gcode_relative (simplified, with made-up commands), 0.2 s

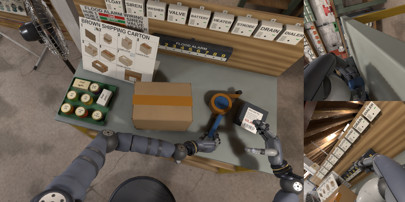R 567 -255 242, 2 100 5, 99 -3 13, 96, tips 15 -13 123, 21 105 124, 4 106 125, -12 107 121, -28 104 102. L 561 -141 32, 88 -7 -47, 8 100 0, 18, tips 14 -33 124, 21 -66 125, 4 -67 125, -13 -61 121, -28 -63 109. Base. Camera 261 30 992, 34 17 -93, 43 -90 -1

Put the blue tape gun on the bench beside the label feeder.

T2 G91 G1 X0.0 Y0.0 Z0.0 A0.0 B0.0 C0.0 S22.6
T2 M100 (thumb) 0.0 4.5 0.1
T2 M100 (index) 0.1 -4.2 0.3
T2 M100 (middle) -0.1 -4.1 0.2
T2 M100 (ring) 0.0 -3.2 0.0
T2 M100 (little) 0.0 -3.2 0.0
